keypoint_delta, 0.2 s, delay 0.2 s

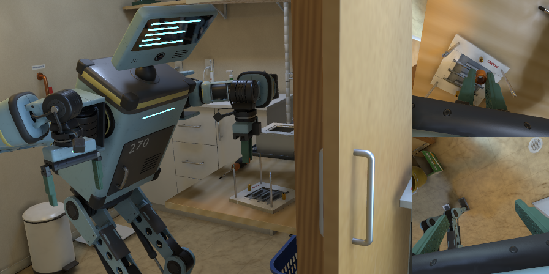R -334 370 972, 0 100 0, -70 0 -71, 110. L 97 419 1296, 0 100 1, 39 -1 92, 17. Base. Camera 542, -2 26 97, 100 7 0

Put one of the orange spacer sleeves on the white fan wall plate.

R500500500500499501500499501 L566549434496500483504499516 B500500500
